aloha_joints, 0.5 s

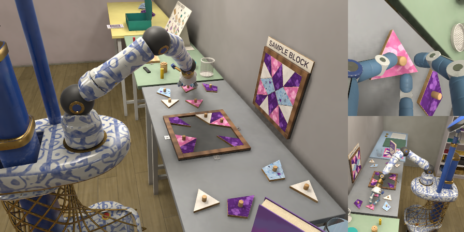R joints 1 52 38 92 27 13 -17, 590 385 46, 26 68 -69, 93 1 36, 26, tips 0 -21 146, 18 10 146, -18 11 147. Torso joints 499. Base. Camera 166 -861 685, 23 81 -55, 97 -26 2
[0.018, 0.907, 0.668, 1.599, 0.471, 0.232, -0.296, 0.18, 0.000, -0.021, 0.146, 0.018, 0.010, 0.146, -0.018, 0.011, 0.147, 0.499, 0.000, 0.000, 0.000]

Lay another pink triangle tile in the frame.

[-0.026, 0.950, 0.648, 1.551, 0.466, 0.220, -0.289, 0.17, 0.000, -0.020, 0.146, 0.017, 0.010, 0.146, -0.017, 0.010, 0.146, 0.499, 0.000, 0.000, 0.000]
